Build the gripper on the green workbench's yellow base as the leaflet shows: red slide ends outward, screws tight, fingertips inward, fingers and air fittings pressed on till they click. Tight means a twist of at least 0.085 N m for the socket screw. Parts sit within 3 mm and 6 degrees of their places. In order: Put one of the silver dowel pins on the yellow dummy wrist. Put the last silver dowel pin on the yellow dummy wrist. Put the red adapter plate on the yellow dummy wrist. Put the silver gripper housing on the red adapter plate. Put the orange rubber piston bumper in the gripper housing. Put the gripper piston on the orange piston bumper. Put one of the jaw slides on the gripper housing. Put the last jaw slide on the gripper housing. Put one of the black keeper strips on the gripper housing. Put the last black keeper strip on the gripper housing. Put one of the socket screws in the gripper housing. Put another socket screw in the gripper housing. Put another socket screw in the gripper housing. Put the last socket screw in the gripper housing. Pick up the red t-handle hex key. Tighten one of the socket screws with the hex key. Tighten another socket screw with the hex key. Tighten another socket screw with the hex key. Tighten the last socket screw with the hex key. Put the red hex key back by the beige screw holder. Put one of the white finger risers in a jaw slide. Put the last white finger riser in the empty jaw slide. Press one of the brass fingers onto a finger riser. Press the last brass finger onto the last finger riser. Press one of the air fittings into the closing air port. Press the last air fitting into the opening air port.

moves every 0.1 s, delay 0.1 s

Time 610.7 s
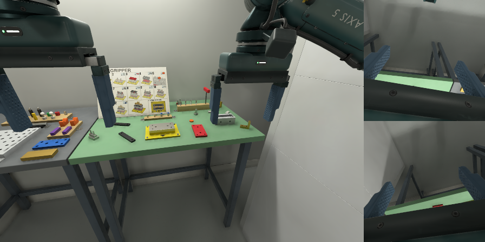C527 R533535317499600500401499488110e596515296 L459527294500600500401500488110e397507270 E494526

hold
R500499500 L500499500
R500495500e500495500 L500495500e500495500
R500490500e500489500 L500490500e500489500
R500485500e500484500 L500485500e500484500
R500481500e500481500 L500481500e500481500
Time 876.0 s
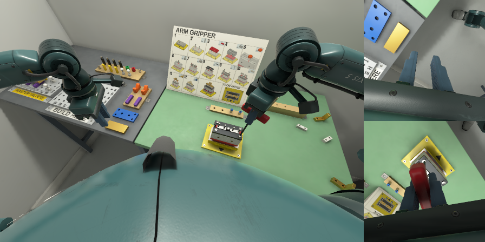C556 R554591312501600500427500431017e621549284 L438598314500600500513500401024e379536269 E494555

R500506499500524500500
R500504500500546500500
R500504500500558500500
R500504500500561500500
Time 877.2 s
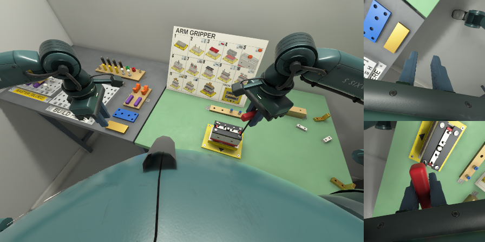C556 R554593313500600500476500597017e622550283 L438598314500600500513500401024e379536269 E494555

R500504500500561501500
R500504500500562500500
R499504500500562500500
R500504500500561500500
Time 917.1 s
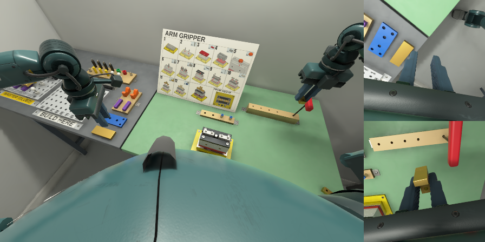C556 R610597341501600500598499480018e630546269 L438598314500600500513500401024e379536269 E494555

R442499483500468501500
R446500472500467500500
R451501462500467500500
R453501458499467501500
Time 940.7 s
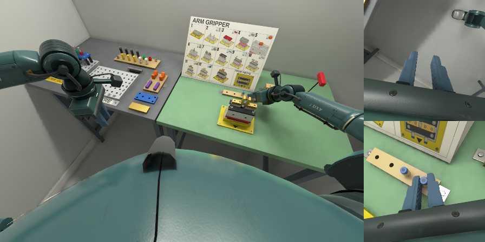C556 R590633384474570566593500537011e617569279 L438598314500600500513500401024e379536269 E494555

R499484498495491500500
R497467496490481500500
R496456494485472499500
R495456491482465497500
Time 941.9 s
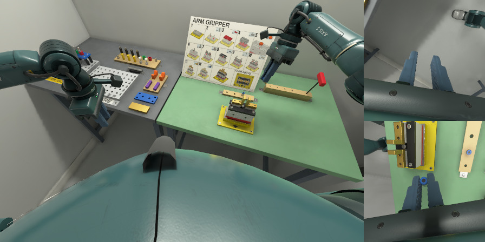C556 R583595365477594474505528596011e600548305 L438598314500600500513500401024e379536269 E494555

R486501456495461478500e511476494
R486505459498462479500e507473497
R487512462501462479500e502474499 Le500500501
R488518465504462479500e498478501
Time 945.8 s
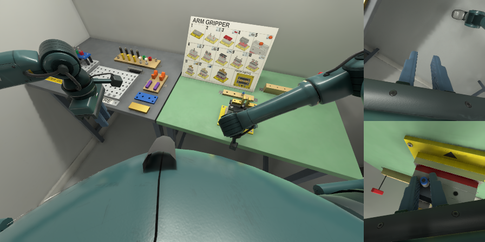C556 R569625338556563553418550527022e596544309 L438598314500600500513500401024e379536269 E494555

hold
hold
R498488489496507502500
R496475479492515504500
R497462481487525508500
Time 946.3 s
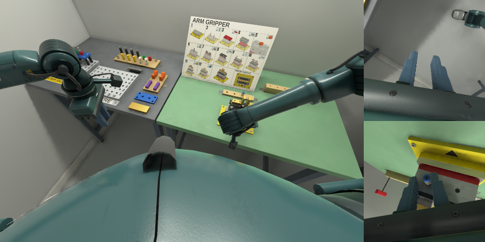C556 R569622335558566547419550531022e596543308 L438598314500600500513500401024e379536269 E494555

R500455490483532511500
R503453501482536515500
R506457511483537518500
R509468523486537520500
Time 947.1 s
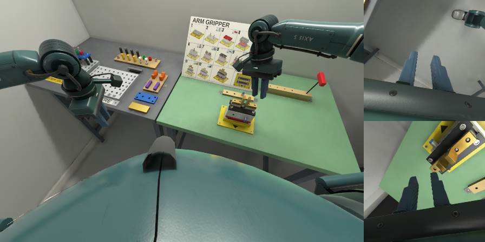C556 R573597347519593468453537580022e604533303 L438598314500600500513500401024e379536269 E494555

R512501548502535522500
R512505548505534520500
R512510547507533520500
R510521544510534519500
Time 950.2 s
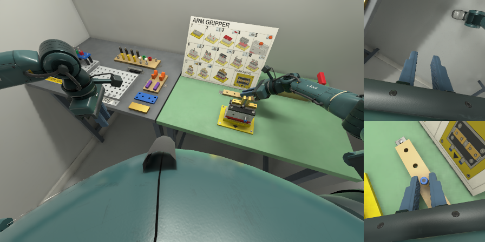C556 R580634387445570545563499578017e607564294 L438598314500600500513500401024e379536269 E494555

hold
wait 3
R501499501
hold
hold
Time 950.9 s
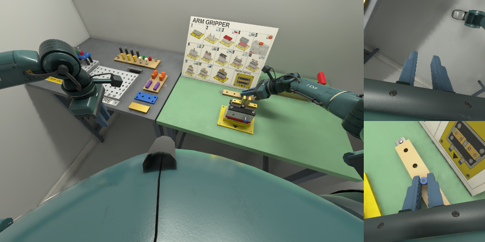C556 R580633387445570545563499578011e607564294 L438598314500600500513500401024e379536269 E494555

hold
R500482498496493497500
R500463496492485493500
R500448493488477488500
R500446490486471484500
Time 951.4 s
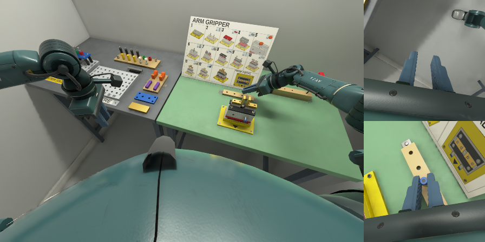C556 R580626386444575536554500584011e607559296 L438598314500600500513500401024e379536269 E494555

R499443487486468481500
R497445482488468479500
R492453473491469478500
R487464464493470478500
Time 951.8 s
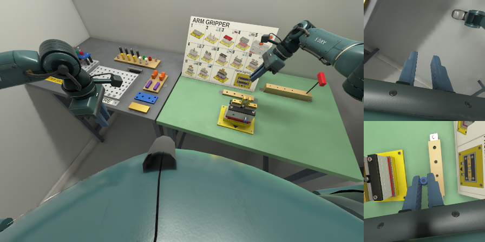C556 R579604381459591500516508598011e598544307 L438598314500600500513500401024e379536269 E494555

R484480457495471479500
R480491454497471479500
R478498451500470478500e512482490
R476499450503468478500
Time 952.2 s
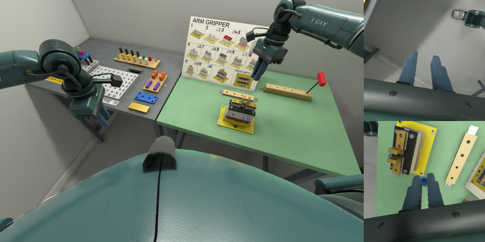C556 R573594364493598483478515596011e603534304 L438598314500600500513500401024e379536269 E494555

R475500451505468478500
R474500452508468478500
R474508456511468479500
R476520460513468481500
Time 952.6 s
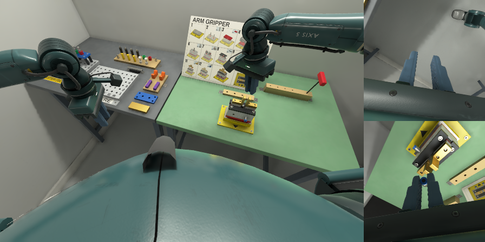C556 R562593344530595497443521579011e605528303 L438597314500600500513500401024e379536269 E494555

R481534473515468483500
R489546487516468485500
R494552498517470488500
R496550505517473491500
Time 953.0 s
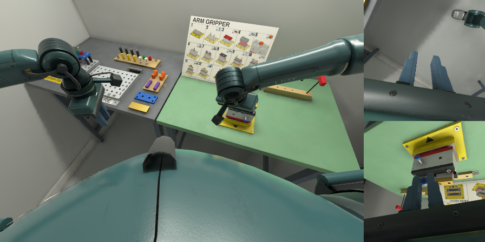C556 R555603333547583530420524555011e597532308 L438597314500600500513500401024e379536269 E494555

R498539508512480495500
R501528510506490498500
R502515510
R502506505
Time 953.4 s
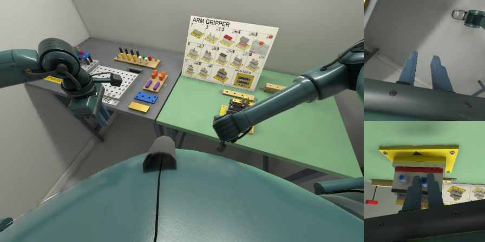C556 R554623335540568561409526531011e592542311 L438597314500600500513500401024e379536269 E494555

hold
hold
R500500501
R501500504
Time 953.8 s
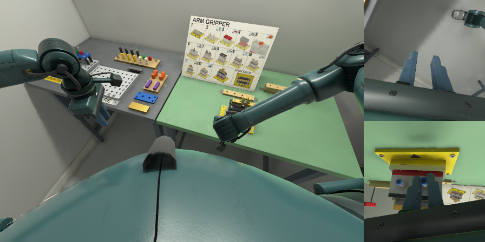C556 R555625337540568561408526531011e592542311 L438597314500600500513500401024e379536269 E494555

R502500507
R503500508
R502500507
R502500506
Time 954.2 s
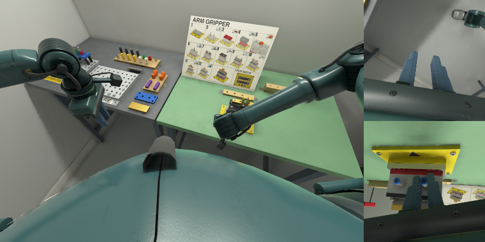C556 R555625339540568561409526531011e592542311 L438597314500600500513500401024e379536269 E494555

R502500505
R502500505
R502500506
R502500506
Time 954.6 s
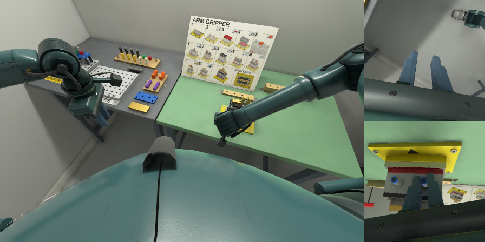C556 R556625341540568561408526531011e593541310 L438597314500600500513500401024e379536269 E494555

R502500505
R502499505
hold
hold
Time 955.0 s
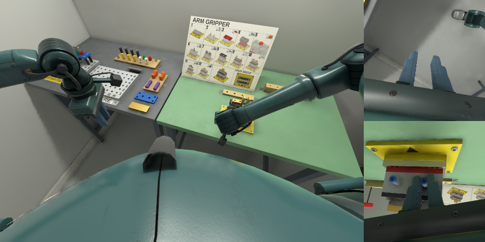C556 R557625342540569561408526531011e593541310 L438597314500600500513500401024e379536269 E494555

R500499502
R500499499
R499499498
hold
hold
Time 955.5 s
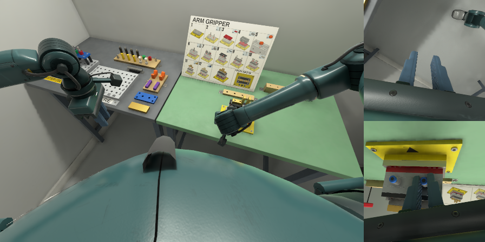C556 R556625342540568561408526531011e593541310 L438597314500600500513500401024e379536269 E494555

R500500500
R500500501500500499515
R500500501500500499511
hold
hold
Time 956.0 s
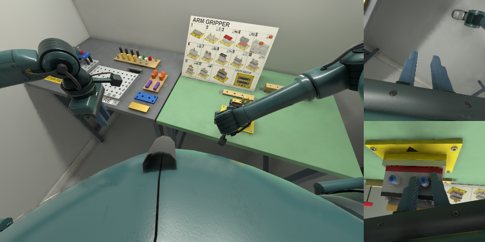C556 R557625342540568561408526530022e593541310 L438597314500600500513500401024e379536269 E494555

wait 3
R494491488495500504500
R488482477489501508514
R485472477481501512500
R484466484475500516528
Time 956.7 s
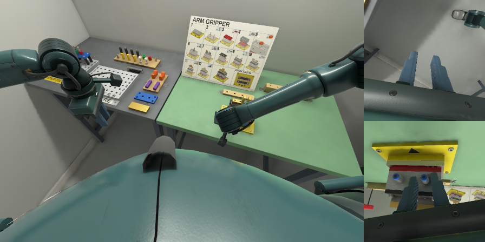C556 R554621337537574556407524529023e595538309 L438597314500600500513500401024e379536269 E494555

R483462487472500519500
R483461487471500520519
R483462488473500519500
R484464490476500517500e510487489
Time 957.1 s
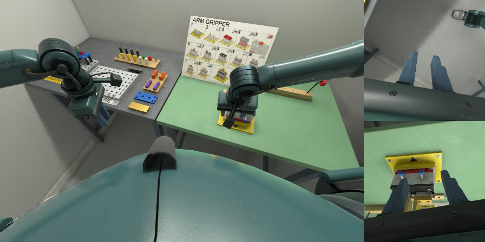C556 R547607331515596523403510523059e606527301 L438597314500600500513500401024e379536269 E494555

R490478493486500510500
R496491498495500504500
hold
hold
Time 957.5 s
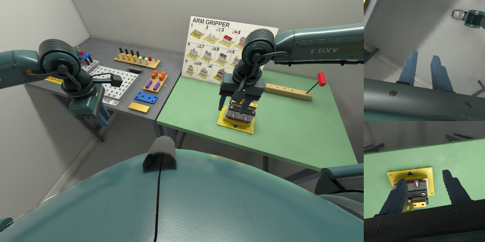C556 R543597328499600501402499521060e610524298 L438598314500600500513500401024e379536269 E494555

hold
hold
hold
hold
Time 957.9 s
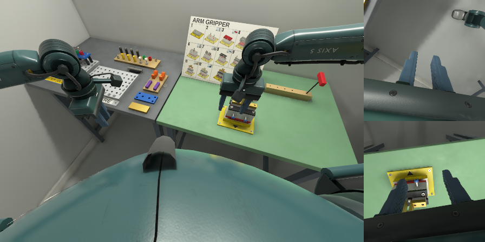C556 R543597328499600501402499521060e609524298 L438598314500600500513500401024e379536269 E494555

hold
hold
hold
hold
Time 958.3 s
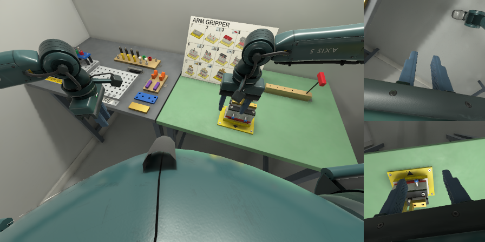C556 R543597328499600501402499521060e609524298 L438598314500600500513500401024e379536269 E494555

done
